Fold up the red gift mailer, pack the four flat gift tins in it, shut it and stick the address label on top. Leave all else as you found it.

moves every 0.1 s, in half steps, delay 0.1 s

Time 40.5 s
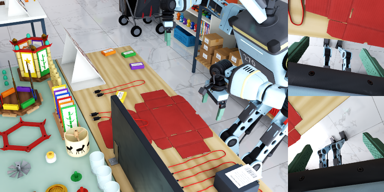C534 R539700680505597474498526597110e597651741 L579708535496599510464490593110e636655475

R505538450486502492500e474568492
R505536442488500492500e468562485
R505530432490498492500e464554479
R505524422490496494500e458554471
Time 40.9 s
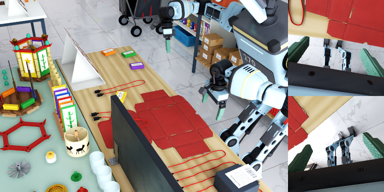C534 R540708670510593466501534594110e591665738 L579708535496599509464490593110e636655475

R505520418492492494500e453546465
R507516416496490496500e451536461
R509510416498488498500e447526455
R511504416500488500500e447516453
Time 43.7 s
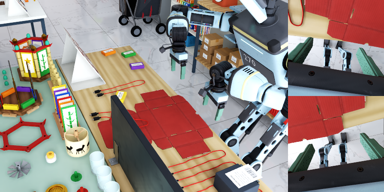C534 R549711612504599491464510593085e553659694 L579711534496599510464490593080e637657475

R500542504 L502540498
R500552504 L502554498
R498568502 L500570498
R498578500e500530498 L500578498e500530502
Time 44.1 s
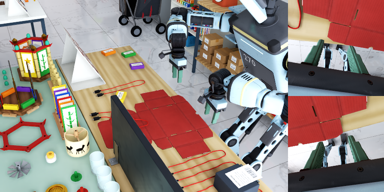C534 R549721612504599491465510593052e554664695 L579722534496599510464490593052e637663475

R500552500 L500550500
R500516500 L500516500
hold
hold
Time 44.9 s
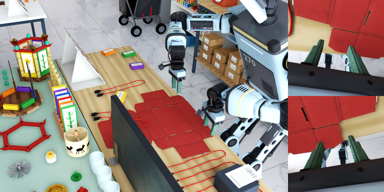C534 R549738612504599491465510593052e554671693 L579738534496599510465490593052e636670476

R504536500 L502536500
R500526500 L500526500
R500516500 L500514500
L500516500
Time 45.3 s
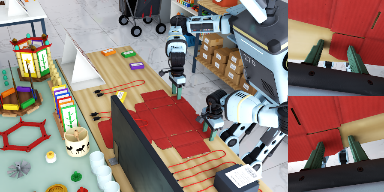C534 R550744612504599491465510593052e554674692 L579743534496600509465490593052e636672476

hold
hold
R502506492 L498510508
R504504482 L494504516
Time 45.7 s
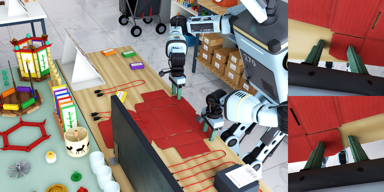C534 R550744612503600491465509593052e554674692 L579743534497600508465491593052e635672477

R508502476 L492504524e486498508
R508502476 L490502526
R506502484 L492502520
hold
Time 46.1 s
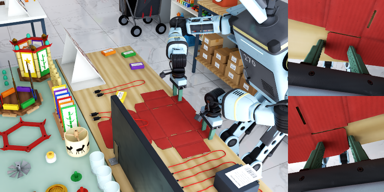C534 R551744608503600492465509593053e553675689 L578743537497600508465491593053e633672478

hold
R502484496492498498482e502488512 L498484504508500504483
R502464496486498496500e504480524 L498466504514500506500
R504452488482500494500 L496452512518500506500
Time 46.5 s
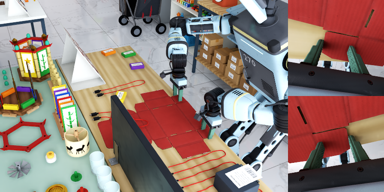C534 R550742609504599490465510593047e553672691 L578741536496599510464489593043e635670476

R514452470478500492500 L492452530520502508500
R517460462476500492500 L485460538522502508500
R519468456476498490500 L483466546526502510500
R521476448472498488500 L481474552530500510506
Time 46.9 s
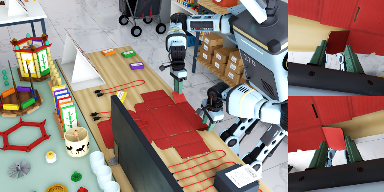C534 R552732606508597478466523591038e554670694 L577731540492597521465477591039e638668475

R523486444470500488500 L479486556530500510500
R523504444470500488500 L479502556530500510500
R521518446472500488500 L479518554530500510500
R519536454476500490500 L483536548524500508500e500536506
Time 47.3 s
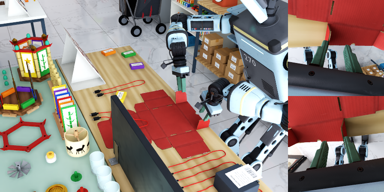C534 R556725595515590460468543585034e554673694 L573724550484590540468457585034e638672475

R515552464484500492500 L485552538518500504500e494534510
R511538466486500496500 L483536534514500506500
R510534474492500498500e500518486 L492534524
R508540480496500500500 L496540520502500502500
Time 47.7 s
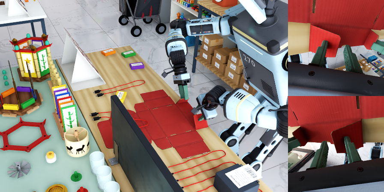C534 R559734587519585450471553579035e555680691 L570733558481584550470446579036e636678478

R504538484 L494540516
R502526492 L496526508
R502510496 L498510504
hold
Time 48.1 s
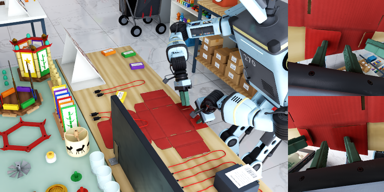C534 R560739585519584449470554579035e555682689 L569738560480584550470446579036e635681479

hold
R498466500 L498466498
R488428504500500498500 L494426490
R460418505506500502500 L472416470494500500500
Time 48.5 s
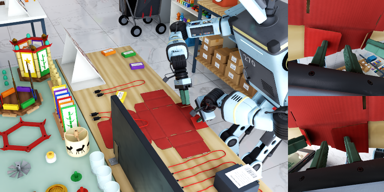C534 R558732585519584450471554579036e554679690 L569731559481584550470446579036e635678478

R436438507512500504504e486454482 L455440451488500496504e478454504
R412460503516500506500e485458468 L437462439484500492500e466458513
R402478502520500506500e485468458 L429480431482500492500e460470521
R400492508522500506500e487476452 L429494427480500492500e458478527
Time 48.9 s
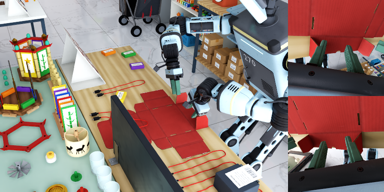C534 R541723586516590460468543585040e551671683 L556722547485590541468457584040e629669480

R398498512522500508506e489478450 L431500423478500492506
R398506516522500510500e491484448 L435508419476500492500
R398514518524500510503e493486442 L437514417474500492503
R398516520524500510500e495486434 L439516415474500492500
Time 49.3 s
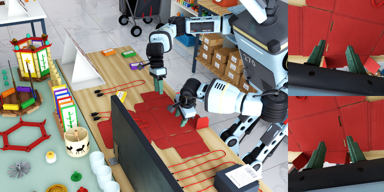C534 R519724589510597476466526590049e549667672 L542723530491596525466473590049e619666488

R402520518524500510500e497490424 L441520419476500492500
R422540515520500508500 L453542435480500494500
R448560511514500506500 L469560456486500496500
R474546508 L484546478492500498500
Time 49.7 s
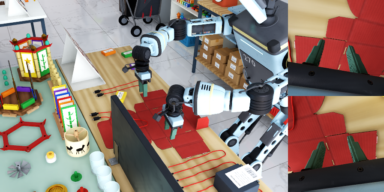C534 R502732593505599490465511593049e549668657 L531730516496599512465488593049e610668499

R492518502 L494518494
L500502500
hold
hold
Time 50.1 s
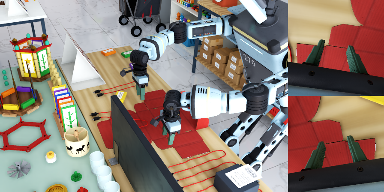C534 R501734593504599490465510593049e549669656 L531733515496599510465489593049e609669500

hold
hold
L500502500
hold
R500502498
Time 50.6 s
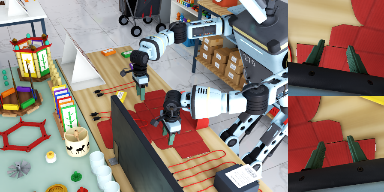C534 R501734593504599490465510593049e549669656 L531733515496599510465489593049e609669500

hold
R500500500
R498512500 L498512500
R492536498 L494536498
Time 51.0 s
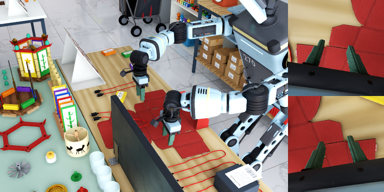C534 R501734593504599490465510593049e549670656 L531733515496599510465489593049e609669500

R492548496 L494548498
R494542498 L496544500
R498530494 L496530504498498500500
R504518490 L496516512
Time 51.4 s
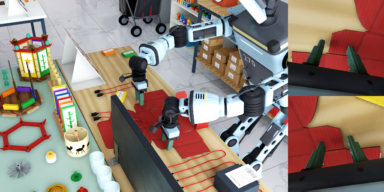C534 R500743592504599490465510593049e551674652 L529742515496599510465489593049e607674504

R506508484 L494508518500500500500
R506504480 L492508524
R504502484 L492508524
R502502492
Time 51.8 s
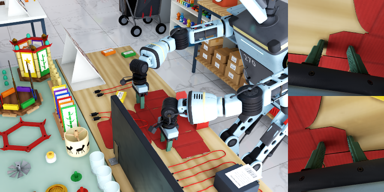C534 R501744589504599491465510593049e551675649 L529743517497600509464491593051e606674507

hold
hold
R496486506496500498488 L492488522510502504485
R494470516492500496500 L490470530514502506500
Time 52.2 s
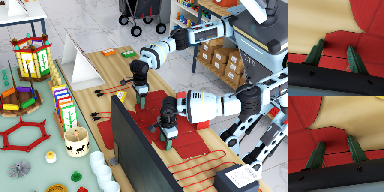C534 R501744589504600491465510593050e551675650 L528743518497600508464491593051e606674507

R500456504484500496500 L487454532516500508500e504478486
R510454480480498494500 L487454540520500508500
R515456466478498492500 L485458544524502508500
R519466458478500490500e496490506 L483468548526502508500
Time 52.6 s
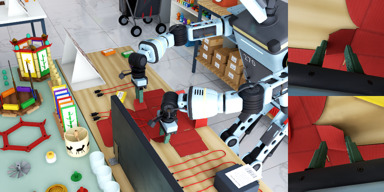C534 R500735591506598482465519592040e550671656 L527733522492598518464481591039e607670504

R521474450474500490500 L481476556528502510500
R523484444470498488500 L479486562530500510500
R523500444470498488500 L477504562530500510500
R523514444472498488500 L479520560530500510500
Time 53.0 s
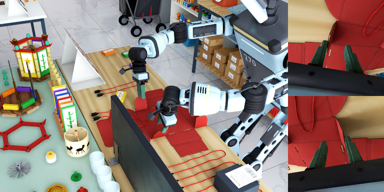C534 R504726582512593465467537587037e549671657 L523725531486593535467462587036e607671503

R521534450476500488500 L481542550524502508500
R517552458482500490500 L485558538518502504500
R511548466486500494500 L484540532514500504500
R510532474 L492530526508500504500
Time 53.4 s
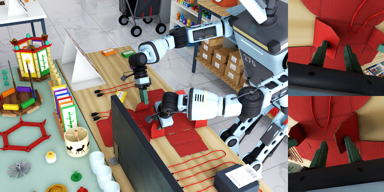C534 R507733572519585452470552580037e551678653 L519732541482585549470448580036e606678507

R510538480496500500500 L496538522
R506540482498500500500 L494540518
R502530490 L496528510
hold
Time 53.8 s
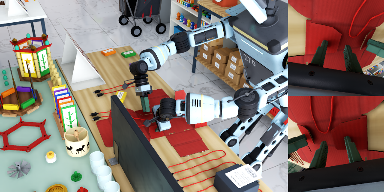C534 R509740568519584449470554579037e553682649 L518738545480584551470445578036e605681511

R502510496 L500514504
hold
R502502498 L500506504
R502468502 L502470500e504480480
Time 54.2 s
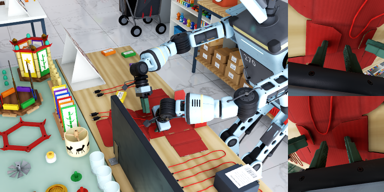C534 R509740568519584450470554579037e553682649 L518738545480584550470446579036e605681511

R504430510e483462536 L510432496e513462458
R520420530504500502500e481456564 L534420493496500500500
R543438549510500504500 L564440493490500496500
R557464563514500504500 L582462493488500494500
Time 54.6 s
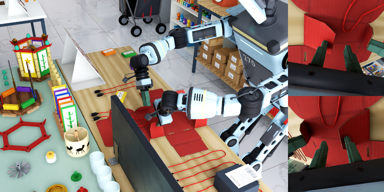C534 R512727573518586452469552580037e549674662 L523726544481586548470448580036e611674499

R561478573516500504505 L592474489486500494506
R549490585520500506500 L592488471482500492500
R528496596524500508508e507472572 L587496449478500490507e551470449
R502506602526500508500e509474560 L573506425474500488500e547472457
